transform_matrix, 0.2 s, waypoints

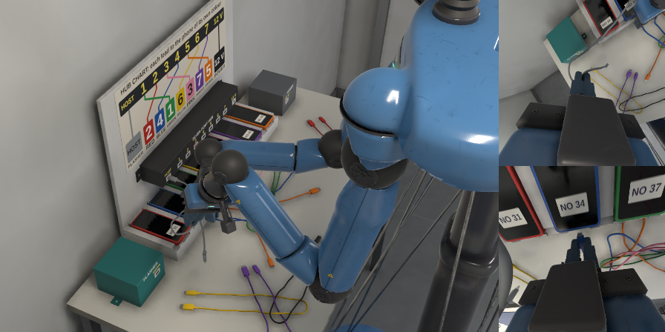R 538 -13 836, 0 0 -100, 0 -100 0, 11. L 468 203 1055, 47 -1 -88, -63 -71 -32, 3. Base. Camera -89 1055 2106, 33 -68 -66, -90 -44 1
right matrix: 1.000 0.004 0.000 0.538 0.004 -1.000 0.002 -0.013 0.000 -0.002 -1.000 0.836; gripper: 0.011
left matrix: 0.623 -0.628 0.466 0.468 -0.704 -0.710 -0.014 0.203 0.340 -0.319 -0.884 1.055; gripper: 0.003
base: 0.000 0.000 0.000

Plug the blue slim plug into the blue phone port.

right matrix: 1.000 0.004 0.000 0.547 0.004 -1.000 0.002 -0.013 0.000 -0.002 -1.000 0.835; gripper: 0.000
left matrix: 0.624 -0.627 0.466 0.468 -0.704 -0.710 -0.014 0.203 0.340 -0.319 -0.884 1.055; gripper: 0.005
